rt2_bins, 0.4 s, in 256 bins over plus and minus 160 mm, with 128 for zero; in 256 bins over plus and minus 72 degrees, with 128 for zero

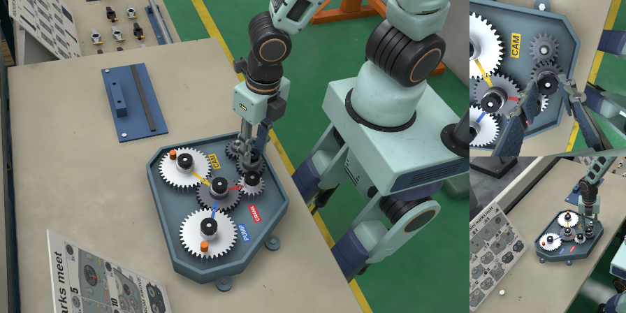R 299 -32 101, 0 0 -100, -91 -41 1, 35. Base. Camera 605 551 828, -27 -60 -75, -94 34 7

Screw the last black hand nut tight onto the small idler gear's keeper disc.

0 128 128 128 128 128 128 221 128 128 128
